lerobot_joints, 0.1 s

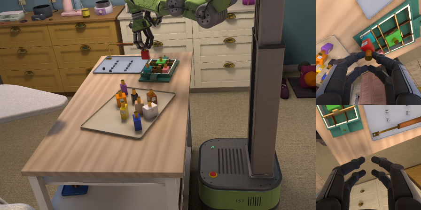R joints 27 -6 83 36 60 -148 53, 483 -402 206, 0 0 -100, 94 -34 -1, 14, tips 18 -15 146, 18 15 147, -18 15 146, -18 -15 146. L joints -35 24 63 10 56 -145 142, 480 -75 176, -19 17 -97, -65 -76 0, 11, tips 18 13 147, 18 -14 147, -18 -7 144, -18 6 144. Torso joints 730. Base. Camera 136 1559 768, 17 -85 -49, -99 -14 -9
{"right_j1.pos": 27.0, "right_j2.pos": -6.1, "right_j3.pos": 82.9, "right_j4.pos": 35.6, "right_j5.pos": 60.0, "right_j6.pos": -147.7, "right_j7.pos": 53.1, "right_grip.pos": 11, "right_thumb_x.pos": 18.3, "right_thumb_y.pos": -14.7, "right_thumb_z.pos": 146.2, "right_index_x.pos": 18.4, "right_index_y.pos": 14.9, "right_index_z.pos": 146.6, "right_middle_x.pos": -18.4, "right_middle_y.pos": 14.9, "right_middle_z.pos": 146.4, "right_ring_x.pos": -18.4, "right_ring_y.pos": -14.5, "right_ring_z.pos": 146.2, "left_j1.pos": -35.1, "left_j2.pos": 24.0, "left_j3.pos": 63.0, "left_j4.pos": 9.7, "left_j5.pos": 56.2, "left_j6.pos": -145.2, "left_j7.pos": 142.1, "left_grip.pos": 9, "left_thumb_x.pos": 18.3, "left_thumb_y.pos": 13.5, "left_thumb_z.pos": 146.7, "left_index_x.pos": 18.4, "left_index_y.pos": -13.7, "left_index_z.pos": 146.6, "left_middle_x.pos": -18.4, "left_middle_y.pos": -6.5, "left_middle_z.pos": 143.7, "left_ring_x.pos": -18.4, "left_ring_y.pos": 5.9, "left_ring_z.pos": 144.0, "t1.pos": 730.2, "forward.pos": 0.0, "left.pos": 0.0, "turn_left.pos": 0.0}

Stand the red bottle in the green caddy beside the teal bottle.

{"right_j1.pos": 26.9, "right_j2.pos": -6.2, "right_j3.pos": 83.4, "right_j4.pos": 35.0, "right_j5.pos": 59.8, "right_j6.pos": -147.4, "right_j7.pos": 52.9, "right_grip.pos": 11, "right_thumb_x.pos": 18.3, "right_thumb_y.pos": -14.4, "right_thumb_z.pos": 146.4, "right_index_x.pos": 18.4, "right_index_y.pos": 15.0, "right_index_z.pos": 146.9, "right_middle_x.pos": -18.4, "right_middle_y.pos": 14.5, "right_middle_z.pos": 146.5, "right_ring_x.pos": -18.4, "right_ring_y.pos": -14.6, "right_ring_z.pos": 146.2, "left_j1.pos": -37.8, "left_j2.pos": 28.5, "left_j3.pos": 54.6, "left_j4.pos": 10.7, "left_j5.pos": 53.7, "left_j6.pos": -139.2, "left_j7.pos": 143.7, "left_grip.pos": 0, "left_thumb_x.pos": 18.3, "left_thumb_y.pos": 1.5, "left_thumb_z.pos": 141.7, "left_index_x.pos": 18.4, "left_index_y.pos": 3.3, "left_index_z.pos": 139.6, "left_middle_x.pos": -18.4, "left_middle_y.pos": 1.5, "left_middle_z.pos": 139.7, "left_ring_x.pos": -18.4, "left_ring_y.pos": -2.1, "left_ring_z.pos": 140.0, "t1.pos": 729.5, "forward.pos": 0.0, "left.pos": 0.0, "turn_left.pos": 0.0}
